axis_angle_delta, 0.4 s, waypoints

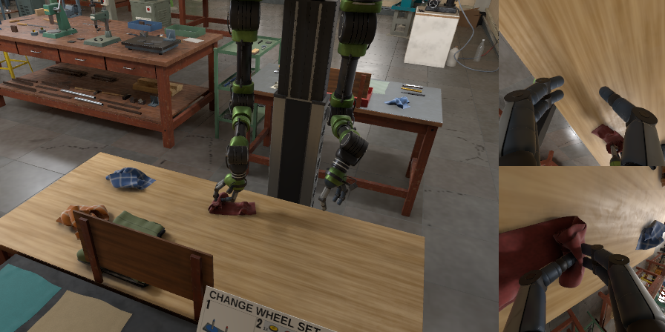R 405 -189 850, 12 -60 -79, 15 -78 61, 3, tips 0 -16 143, 12 4 148, -12 5 147. L 416 275 973, 0 0 -100, 87 -50 0, 52, tips 0 35 145, 12 -34 146, -12 -35 146. Base. Camera 1589 392 1832, -79 -30 -53, -37 93 3

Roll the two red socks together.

right position: -0.2 1.3 -0.3; rotation: -0.90 -0.21 0.38 13.1; gripper: 0.0; thumb: 0.0 2.6 -1.4; index: 0.0 -2.4 -1.4; middle: 0.0 -2.3 -1.3
left position: 0.0 0.0 0.0; gripper: 5.2; thumb: 0.0 0.0 0.0; index: 0.0 0.0 0.0; middle: 0.0 0.0 0.0
base: 0.0 0.0 0.0
